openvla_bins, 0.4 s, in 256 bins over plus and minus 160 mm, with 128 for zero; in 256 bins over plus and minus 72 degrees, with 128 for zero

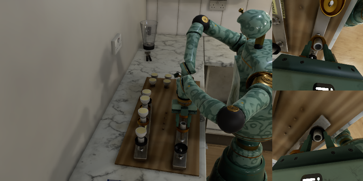R 266 66 1476, 2 86 51, 71 -37 60, 40. L 219 156 1267, 2 86 51, 99 5 -13, 40. Base. Camera 1821, -1 -86 -51

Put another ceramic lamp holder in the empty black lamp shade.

126 109 123 128 126 127 92 129 109 125 128 127 128 92 128 128 128
